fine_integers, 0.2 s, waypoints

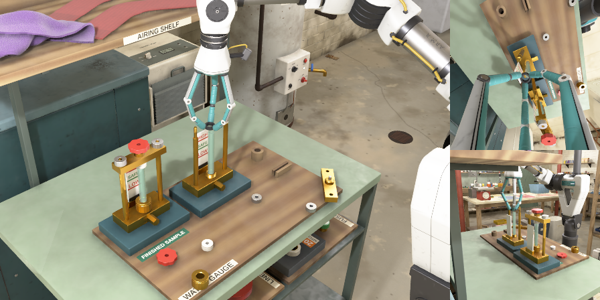R 585 109 214, 3 2 -100, -61 79 -1, 19, tips 0 -15 199, 15 9 199, -14 8 199. Base. Camera -220 871 889, 58 -59 -56, -70 -71 2
58454,10853,21427,-10033,29366,120,1930,0,-1528,19914,1470,855,19891,-1372,799,19937,0,0,0

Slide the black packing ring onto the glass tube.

57691,10895,21130,-8260,30082,276,451,0,-534,19593,105,78,19406,-82,16,19447,-2,-2,0
